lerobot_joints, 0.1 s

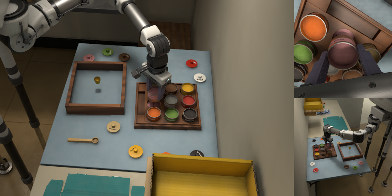R joints -39 100 97 106 81 80 79, 716 -112 89, -1 -1 -100, -59 81 0, 51. Torso joints 658. Base. Camera 573 -955 1026, 9 65 -75, 99 -11 2
{"j1.pos": -39.3, "j2.pos": 100.4, "j3.pos": 97.5, "j4.pos": 106.0, "j5.pos": 81.4, "j6.pos": 79.7, "j7.pos": 79.0, "grip.pos": 46, "t1.pos": 658.5, "forward.pos": 0.0, "left.pos": 0.0, "turn_left.pos": 0.0}

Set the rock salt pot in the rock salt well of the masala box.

{"j1.pos": -39.3, "j2.pos": 99.9, "j3.pos": 98.1, "j4.pos": 106.2, "j5.pos": 82.1, "j6.pos": 79.2, "j7.pos": 78.8, "grip.pos": 38, "t1.pos": 658.4, "forward.pos": 0.0, "left.pos": 0.0, "turn_left.pos": 0.0}
